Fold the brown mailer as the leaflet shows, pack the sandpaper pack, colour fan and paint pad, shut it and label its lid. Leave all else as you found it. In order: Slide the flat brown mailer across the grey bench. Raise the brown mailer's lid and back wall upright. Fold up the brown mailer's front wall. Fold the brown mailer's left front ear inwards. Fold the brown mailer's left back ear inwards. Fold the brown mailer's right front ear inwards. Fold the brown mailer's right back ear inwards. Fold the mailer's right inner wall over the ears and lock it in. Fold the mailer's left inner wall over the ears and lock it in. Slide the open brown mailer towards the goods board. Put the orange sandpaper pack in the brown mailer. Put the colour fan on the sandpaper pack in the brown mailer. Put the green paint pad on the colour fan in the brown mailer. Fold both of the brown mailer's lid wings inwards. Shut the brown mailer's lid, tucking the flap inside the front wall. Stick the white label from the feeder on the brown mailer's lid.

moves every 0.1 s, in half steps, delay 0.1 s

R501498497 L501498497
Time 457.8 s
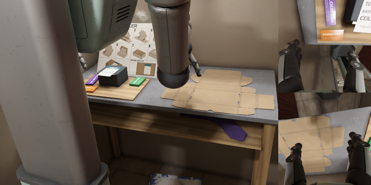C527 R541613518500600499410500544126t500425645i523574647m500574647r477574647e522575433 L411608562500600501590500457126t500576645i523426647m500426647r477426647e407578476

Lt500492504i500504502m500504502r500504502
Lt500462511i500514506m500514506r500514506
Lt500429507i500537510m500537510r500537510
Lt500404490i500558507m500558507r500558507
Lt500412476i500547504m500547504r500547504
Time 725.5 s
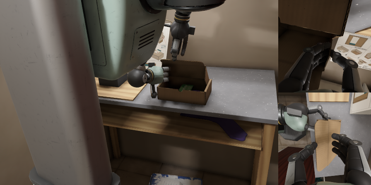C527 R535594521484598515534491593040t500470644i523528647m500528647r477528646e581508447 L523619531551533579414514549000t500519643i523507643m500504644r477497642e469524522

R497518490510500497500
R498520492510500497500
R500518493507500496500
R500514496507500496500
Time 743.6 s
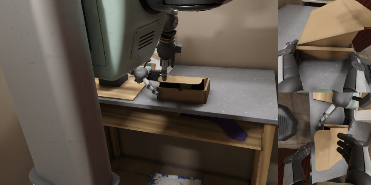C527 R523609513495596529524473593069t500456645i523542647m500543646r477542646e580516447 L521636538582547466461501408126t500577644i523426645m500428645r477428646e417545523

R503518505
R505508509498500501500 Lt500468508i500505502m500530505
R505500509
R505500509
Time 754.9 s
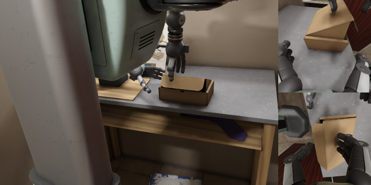C527 R532613517496600503543499590069t500456645i523542646m500543646r477543647e569521454 L515632540581547466461500408126t500593633i523409635m500408635r477408635e412543523

hold
hold
R507494491500496500500 L502496496
R511490487500492500500e510484497 L503496498
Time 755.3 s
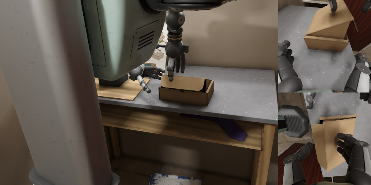C527 R532613517496600503543499590069t500456645i523542646m500543646r477543647e569521454 L515633540582547466461500408126t500593633i523409635m500408635r477408635e412543523

R508492490
hold
L501498497
L501498497
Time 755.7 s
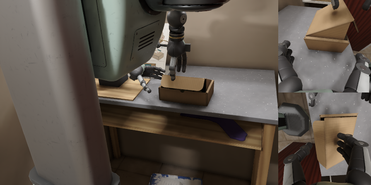C527 R534612516496600503540499592069t500456645i523542646m500543646r477543647e571518453 L515632540581547466461500408126t500593633i523409635m500408635r477408635e412543523

R500500496 L504498495t500499501i500501501m500501501r500502501
R491502501507498500500 L516500488500502500500r500501501
R481506504514498501500 L525502480500506500500t500495504i500503502m500503502r500503502
R478508506517500501500 L530504480t500499501i500501501r500500501
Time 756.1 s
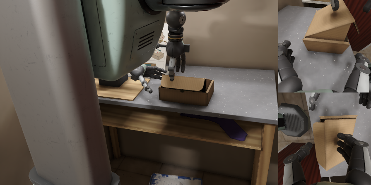C527 R532613516495600506539496592069t500456645i523542646m500543646r477543647e571519453 L517633539581547465460500408126t500593634i523409635m500409635r477409636e413543523

R479506508519500500500 L529506483501504502500t500498501r500501500
R479506508519498500500 L526510485t500491505i500504503m500506504r500505503
R480506505515498502500 L521508488500500500500t500499501i500501501m500501501r500502502
R488502503510500501500 L511506491t500499501r500500501
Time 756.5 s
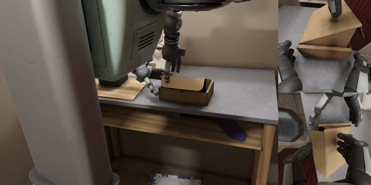C527 R528615519495598519538484591069t500456645i523542646m500543646r477543647e574521451 L523635535580547463457500409126t500588637i523412637m500413638r477412637e418545524

Lt500503499i500500501m500499499r500499500
Li500500501
Li500501500
Lt500496503i500504502m500501501r500504502
Lt500492505i500507504m500504503r500507504
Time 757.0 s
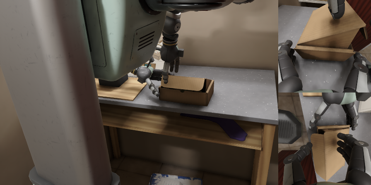C527 R526615520495597522539482590069t500456645i523542646m500543646r477543647e575522450 L524635535580547463458500409126t500590636i523412638m500412638r477412638e419546523

Lt500489507i500509506m500508506r500510506
Lt500488507i500511507m500511507r500511507
Lt500487505i500511506m500512507r500511506
Lt500489502i500512503m500512504r500511503
